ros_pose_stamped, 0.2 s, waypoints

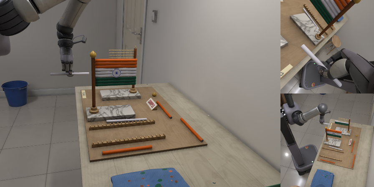R 346 -86 955, 13 16 -98, -64 -74 -21, 5, tips 12 25 105, 13 49 106, 6 37 60, -9 34 54. Base. Camera -284 -854 1257, 79 49 -37, 54 -84 6
pose: {position: {x: 0.3457, y: -0.0859, z: 0.9547}, orientation: {x: -0.931, y: 0.350, z: -0.036, w: 0.097}}
gripper: {position: 0.0049}
thumb: {thumb_x: 0.0123, thumb_y: 0.0254, thumb_z: 0.1048}
index: {index_x: 0.0132, index_y: 0.0489, index_z: 0.1057}
middle: {middle_x: 0.0055, middle_y: 0.0370, middle_z: 0.0604}
ring: {ring_x: -0.0085, ring_y: 0.0337, ring_z: 0.0538}
base: {forward: 0.0000, left: 0.0000, turn_left: 0.000}

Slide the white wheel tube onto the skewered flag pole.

pose: {position: {x: 0.4156, y: -0.0988, z: 1.0178}, orientation: {x: -0.931, y: 0.349, z: -0.035, w: 0.097}}
gripper: {position: 0.0015}
thumb: {thumb_x: 0.0124, thumb_y: 0.0274, thumb_z: 0.1044}
index: {index_x: 0.0131, index_y: 0.0463, index_z: 0.1052}
middle: {middle_x: 0.0055, middle_y: 0.0370, middle_z: 0.0602}
ring: {ring_x: -0.0085, ring_y: 0.0338, ring_z: 0.0538}
base: {forward: -0.0003, left: 0.0004, turn_left: 0.000}
